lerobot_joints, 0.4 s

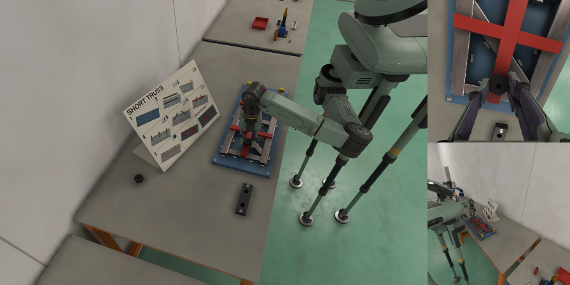R joints -86 102 74 115 72 99 64, 601 185 77, 0 0 -100, -99 12 0, 32. Torso joints 574. Base. Camera 763 918 919, -2 -65 -76, -100 3 0
{"j1.pos": -85.7, "j2.pos": 101.6, "j3.pos": 73.7, "j4.pos": 115.4, "j5.pos": 72.4, "j6.pos": 99.5, "j7.pos": 64.1, "grip.pos": 27, "t1.pos": 573.8, "forward.pos": 0.0, "left.pos": 0.0, "turn_left.pos": 0.0}

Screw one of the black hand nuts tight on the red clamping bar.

{"j1.pos": -85.8, "j2.pos": 102.3, "j3.pos": 74.2, "j4.pos": 115.2, "j5.pos": 72.0, "j6.pos": 98.6, "j7.pos": 115.8, "grip.pos": 19, "t1.pos": 574.0, "forward.pos": 0.0, "left.pos": 0.1, "turn_left.pos": 0.0}
